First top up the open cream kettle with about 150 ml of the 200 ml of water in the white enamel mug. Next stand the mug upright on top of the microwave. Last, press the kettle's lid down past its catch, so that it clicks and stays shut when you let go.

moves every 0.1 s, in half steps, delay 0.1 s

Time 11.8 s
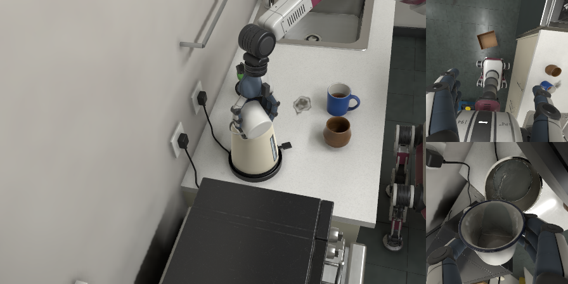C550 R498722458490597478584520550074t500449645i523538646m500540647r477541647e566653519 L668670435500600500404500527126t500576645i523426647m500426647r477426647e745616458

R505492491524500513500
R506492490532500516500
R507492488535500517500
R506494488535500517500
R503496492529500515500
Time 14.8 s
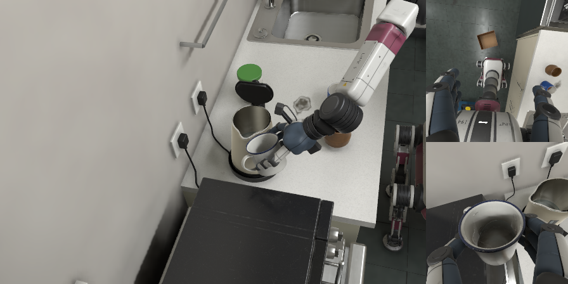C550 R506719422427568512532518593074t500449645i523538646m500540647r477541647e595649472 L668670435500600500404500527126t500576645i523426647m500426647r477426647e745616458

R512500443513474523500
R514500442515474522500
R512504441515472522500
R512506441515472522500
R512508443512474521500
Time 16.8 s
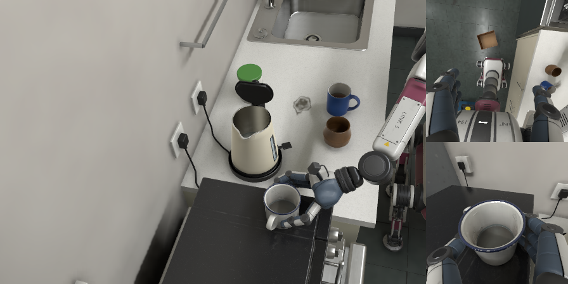C550 R512727390408539489488500599074t500449645i523538646m500541646r477541647e609671453 L668670435500600500404500527126t500576645i523426647m500426647r477426647e745616458

Rt500498500i500503500m500503500r500503500
Rt500497500i500503499m500504499r500504499
Rt500493500i500512500m500510500r500510500
Rt500489500i500516500m500513500r500513500
Rt500494500i500513500m500511500
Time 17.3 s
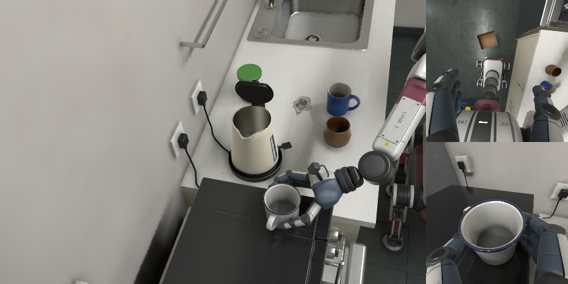C550 R512727390409539489488499599084t500445645i523544647m500546647r477546647e609670453 L668670435500600500404500527126t500576645i523426647m500426647r477426647e745616458

Rt500499500
Rt500503500
hold
R505498502
R515494504
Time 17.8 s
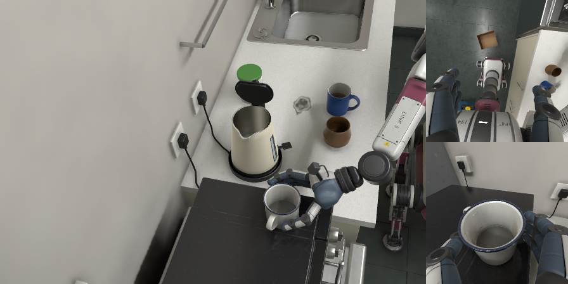C550 R512727390409539489488499599097t500441645i523556647m500556647r477556647e609670453 L668670435500600500404500527126t500576645i523426647m500426647r477426647e745616458

R529486506
R545482511
R554474525e547438506
R560466542501498497500
R555458564505492491500
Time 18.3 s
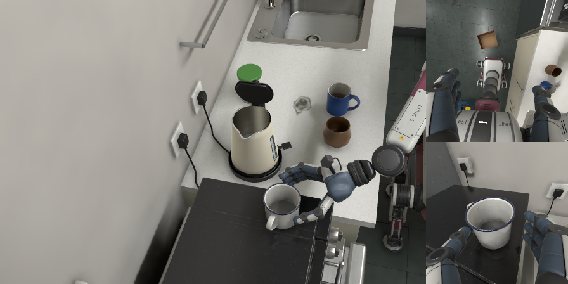C550 R521724393409539489487499599097t500442645i523556647m500557647r477556647e617661453 L668670435500600500404500527126t500576645i523426647m500426647r477426647e744616458

R544454587508484485500
R531454601510478480500
R519458608512476479500
R509464611512476479500e507410583
R502468615513476476500e478412602
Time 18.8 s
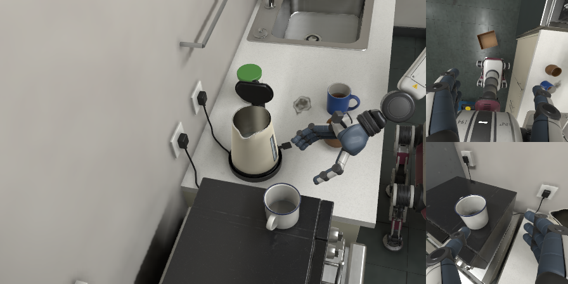C550 R531711418418552477469495595097t500442645i523556647m500557647r477556647e630630470 L668670435500600500404500527126t500576645i523426647m500426647r477426647e745616458

R497472617513476476500e461418617
R492474617512476479500e467434611
R489478616512474479500e482454591
R486482613512476479500e492470571
R482486611512476479500e489480556
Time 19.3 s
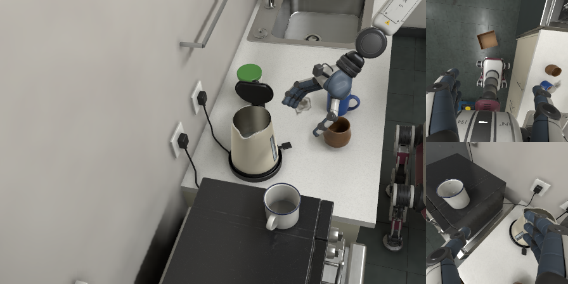C550 R530704448437570466447493585097t500442645i523556647m500557647r477556647e622614499 L668670435500600500404500527126t500576645i523426647m500426647r477426647e745616458

R480492614514476478500e481488549
R475500614512476479500e467494547
R473510611512476479500e454502547
R473520595511478481500
R472528576510482484500
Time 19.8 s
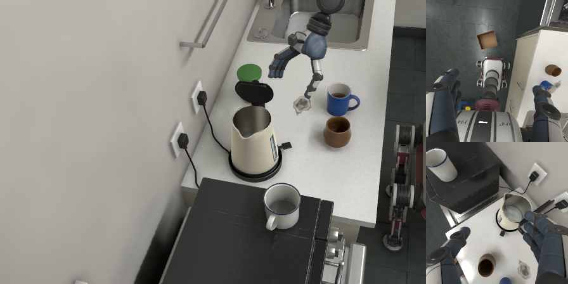C550 R525704477460584463429497570097t500442645i523556647m500557647r477556647e612613513 L668670435500600500404500527126t500576645i523426647m500426647r477426647e745616458

R479530552507486488500
R486524531505492491500
R492514515503496496500
hold
hold
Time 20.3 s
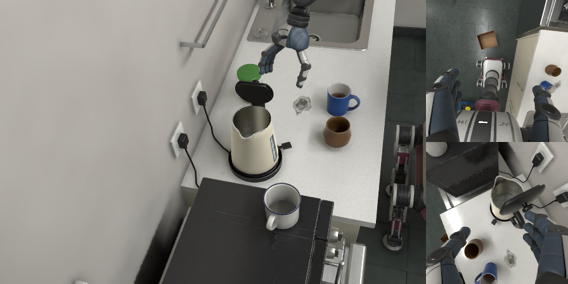C550 R521710488471588463422500563097t500442645i523556647m500557647r477556647e604616516 L668670435500600500404500527126t500576645i523426647m500426647r477426647e745616458

hold
hold
R497502488
R493504477
R487506455
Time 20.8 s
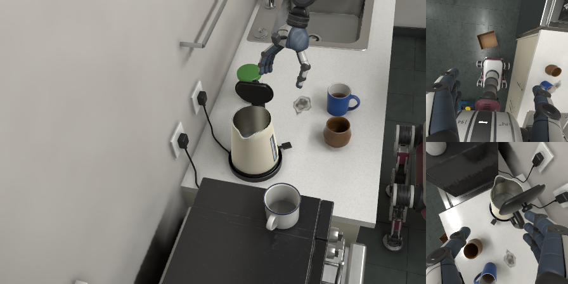C550 R520711486470588463422500563097t500442645i523556647m500557647r477556647e604616514 L668670435500600500404500527126t500576645i523426647m500426647r477426647e745616458

R482508440
R479510430
R478510426
R479516428
R480526432
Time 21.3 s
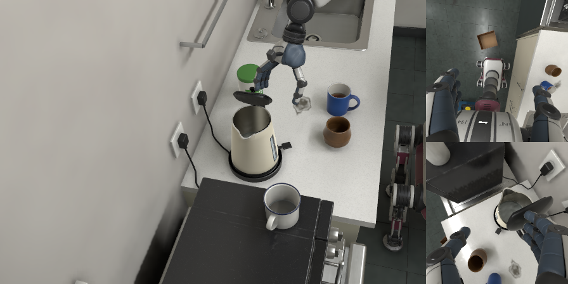C550 R515713469470588464422500563097t500442645i523557647m500557647r477556647e600622501 L668670435500600500404500527126t500576645i523426647m500426647r477426647e745616458

R481540438
R484550448
R488550461
R492546475
R495536485
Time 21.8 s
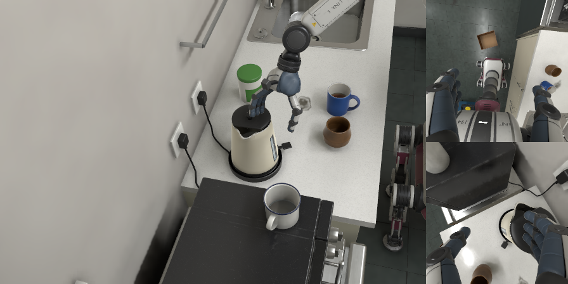C550 R512723456471588464422500563097t500442645i523557647m500557647r477556647e594630494 L668670435500600500404500527126t500576645i523426647m500426647r477426647e745616458

R498528492
R500524496
R500524500
R500528500
R499532503
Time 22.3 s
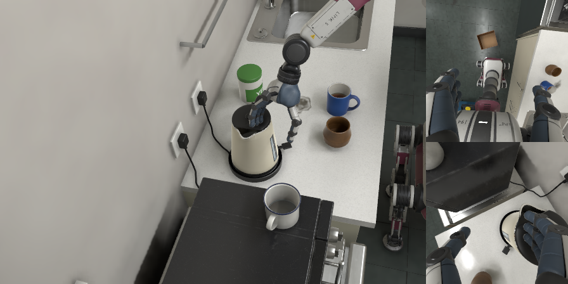C550 R511729454469588464422498563097t500442645i523557647m500557647r477558646e592633492 L669670435500600500404500527126t500576645i523426647m500426647r477426647e745616458

R497530504
Rr500498502
R495528504
Rr500497503
hold
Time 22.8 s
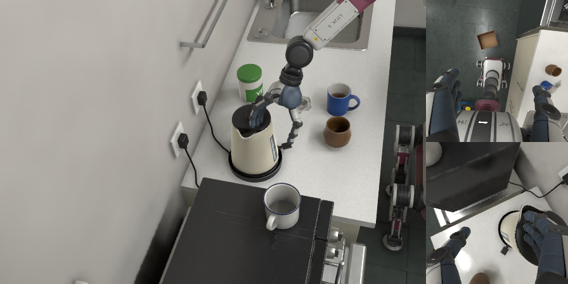C550 R511730453467588466422495563097t500442645i523557647m500557647r477558645e592633491 L669670435500600500404500527126t500576645i523426647m500426647r477426647e745616458

R495522504
R495516504r500497503
R496500506
R499478507
R503450510r500498501
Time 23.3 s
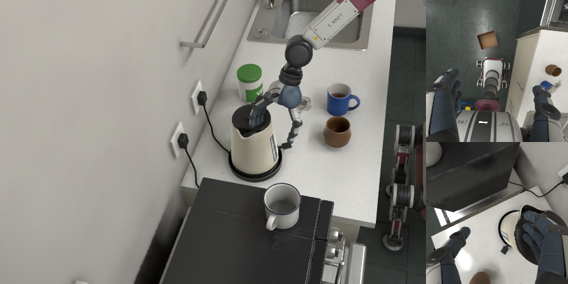C550 R511729454468588466422496563097t500442645i523557647m500557647r477557647e593633491 L669670435500600500404500527126t500576645i523426647m500426647r477426647e745616458

R511424513r500500499
R517420516r500501499
R515434517
R510452515
R508470512r500501499
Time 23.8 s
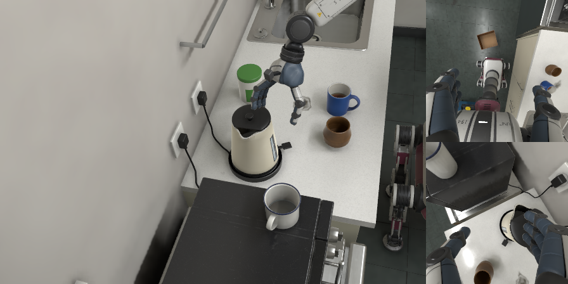C550 R514713457470588463422500563098t500441645i523556647m500557647r477556647e600626494 L669670435500600500404500527126t500576645i523426647m500426647r477426647e745616458

R507484505
hold
hold
hold
hold
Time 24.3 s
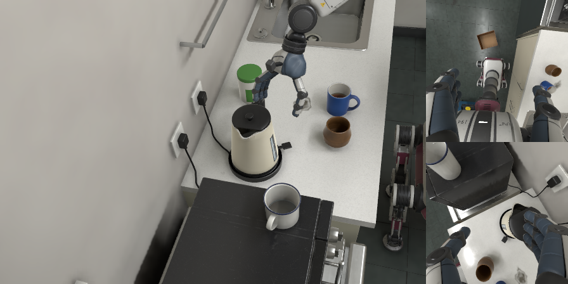C550 R515709459470588463422500563098t500441645i523557647m500557647r477557646e603623495 L668670435500600500404500527126t500576645i523426647m500426647r477426647e745616458

hold
hold
hold
hold
hold
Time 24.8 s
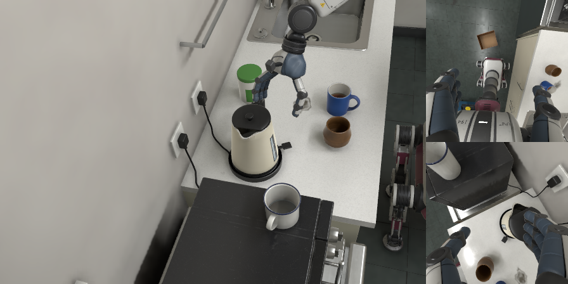C550 R515709459470588463422500563098t500441645i523556647m500557647r477557646e603623495 L668670435500600500404500527126t500576645i523426647m500426647r477426647e745616458

hold
hold
hold
hold
hold
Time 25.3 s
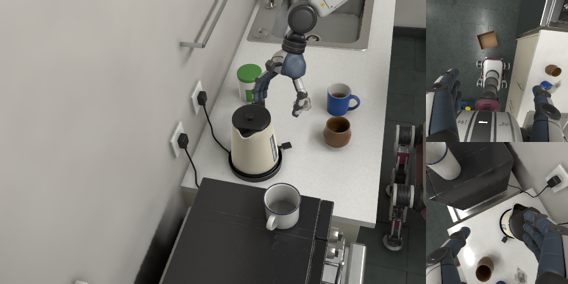C550 R515709459470588463422500563098t500441645i523557647m500557647r477557646e603623495 L668670435500600500404500527126t500576645i523426647m500426647r477426647e745616458

hold
hold
hold
hold
hold
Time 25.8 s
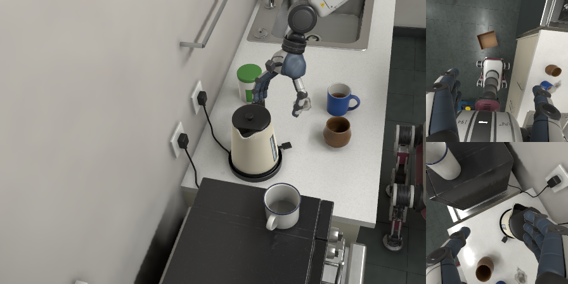C550 R515709459470588463422500563098t500441645i523556647m500557647r477557646e603623495 L668670435500600500404500527126t500576645i523426647m500426647r477426647e745616458

done
